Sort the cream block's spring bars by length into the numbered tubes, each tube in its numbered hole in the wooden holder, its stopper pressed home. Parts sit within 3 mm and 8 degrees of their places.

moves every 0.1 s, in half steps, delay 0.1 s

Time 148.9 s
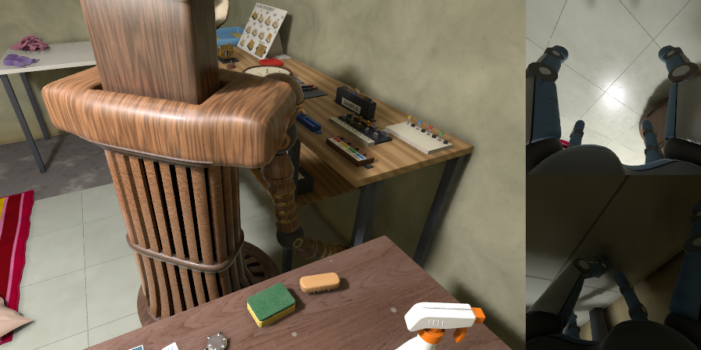C534 R624859537537591518585459533011t500484679i646500658m500515679r357500660e526729487 L384772650500600500594500534195t500610679i610500679m500390679r390500679e439713563

hold
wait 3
R498498499
R493498497
R487498494
R484498492
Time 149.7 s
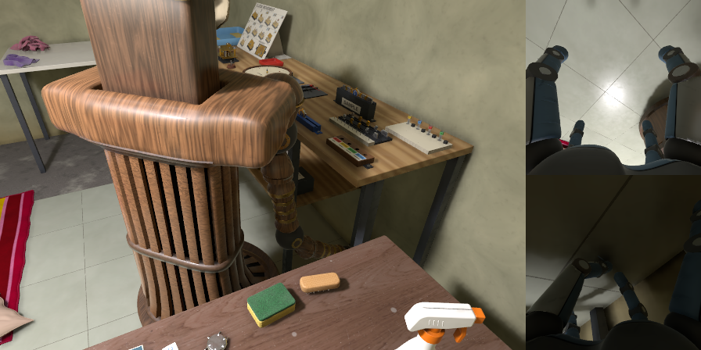C534 R623859537537591518585459533011t500484679i646500658m500515679r357500660e525729487 L384772650500600500594500534195t500610679i610500679m500390679r390500679e439713563

R484498492
R486498493
R483500494
R483500494
R484498492
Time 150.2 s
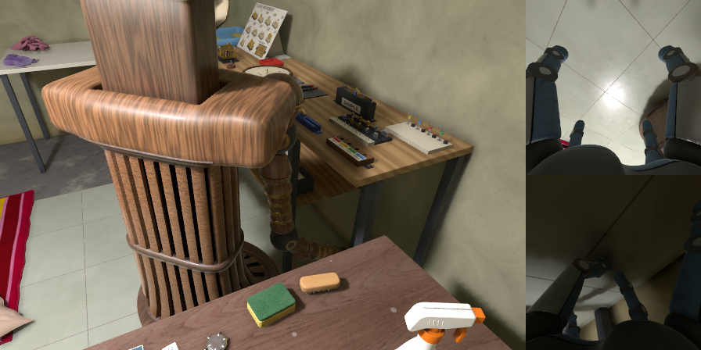C534 R618859535537591518585459533011t500485678i646500658m500515679r357500660e520730485 L384772650500600500594500534195t500610679i610500679m500390679r390500679e439713563

R484498492
R484498492
R486498493
R487498494
R493490497
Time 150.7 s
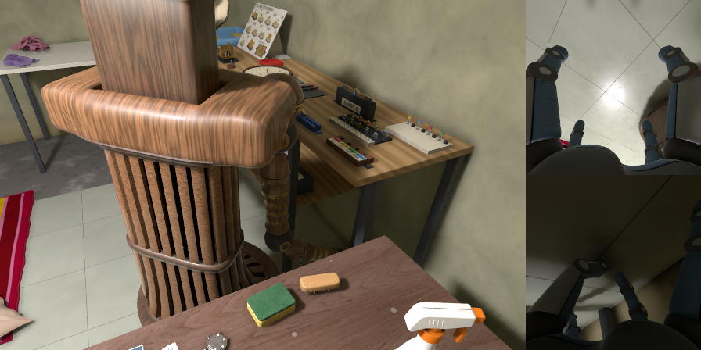C534 R614859533537591518585459533011t500484678i646500658m500515679r357500660e515731484 L384772650500600500594500534195t500610679i610500679m500390679r390500679e439713563

R498482499499500502500t500497500m500503500
R498474499497500507500t500496500m500504500
R493472497494498513500t500497500
R489480495490498522500
R487492494487498527500
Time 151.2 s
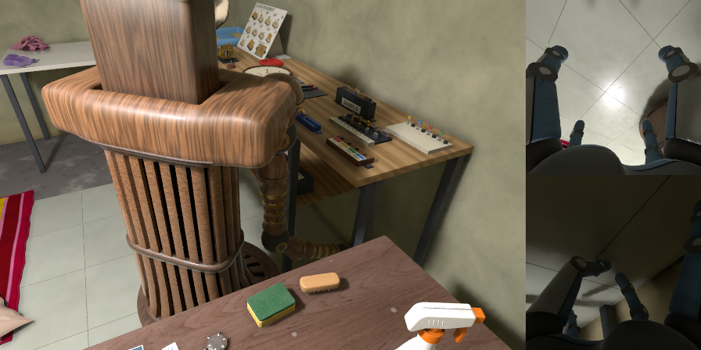C534 R612854532530594515588467535018t500481679i646500658m500519679r357500660e512731484 L384772650500600500594500534195t500610679i610500679m500390679r390500679e439713563

R487496494484498530500
R486496493484496530500
R487494494486498529500
R489496495489498524500
R495496497493498514500
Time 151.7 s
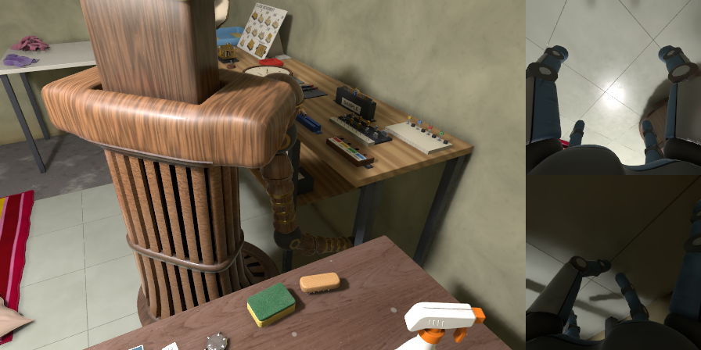C534 R607853530504600502592495539019t500481679i646500658m500519679r357500660e524730486 L384772650500600500594500534195t500610679i610500679m500390679r390500679e439713563

hold
hold
hold
R504508506500510500500
R506516511500520500500
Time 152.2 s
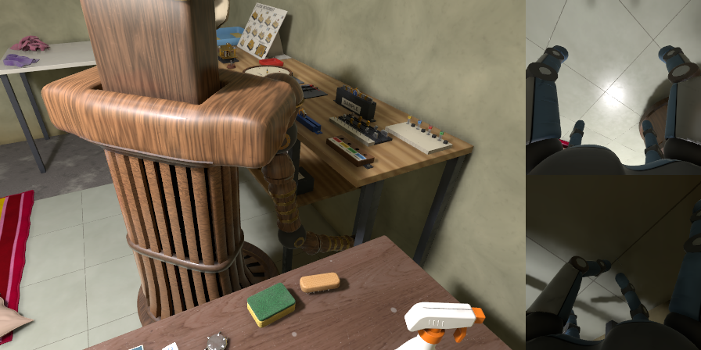C534 R607853529500600500592500539019t500481679i646500658m500519679r357500660e528729487 L384772650500600500594500534195t500610679i610500679m500390679r390500679e439713563

R507520512500522500500
R507520512500522500500
R505516509500516500500
R503512504
R500510500
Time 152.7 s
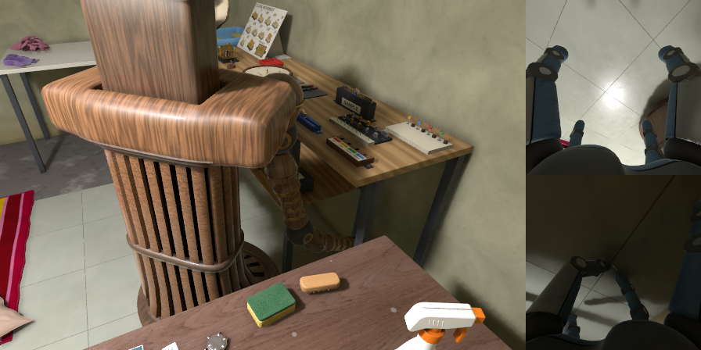C534 R609859532500600499597500522019t500481679i646500658m500519679r357500660e535727491 L384772650500600500594500534195t500610679i610500679m500390679r390500679e439713563

R500508500
R500504500
hold
hold
R500500500
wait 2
Rt500502500m500498500r497500497
Rt500505500m500496500
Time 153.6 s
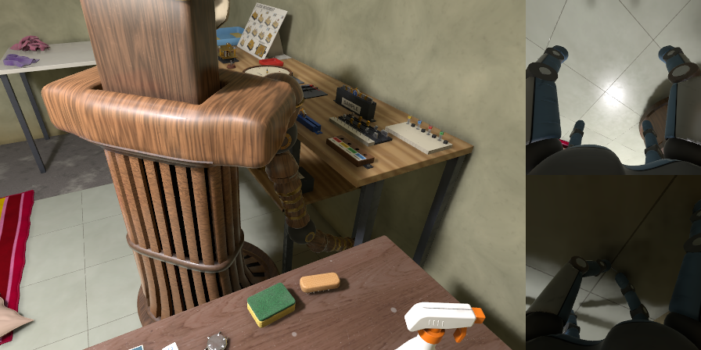C534 R609861532500600499597500523019t500481679i646500658m500519679r357500660e537727491 L384772650500600500594500534195t500610679i610500679m500390679r390500679e439713563

Rm500495500
Rt500505500m500495500
Rt500505500m500494500
Rt500505500m500494499
Rt500505500m500493499
